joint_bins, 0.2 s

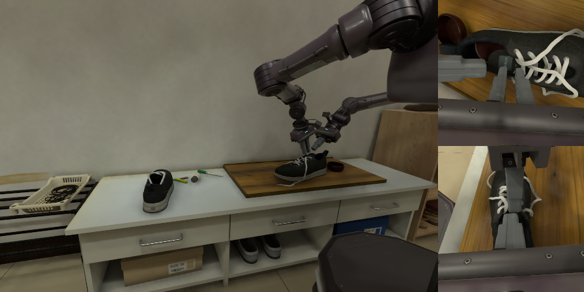R joints 60 31 -83 73 -51 24 -153, 498 6 556, -14 75 -64, 98 18 1, 0. L joints 62 33 -81 85 -64 -8 147, 496 51 541, 2 -36 -93, -22 91 -36, 11. Torso joints 471. Base. Camera -331 704 808, 94 -25 -25, -25 -97 2

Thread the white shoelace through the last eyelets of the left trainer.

128 128 128 128 128 128 128 1 128 129 125 136 130 117 127 27 128 128 128 128
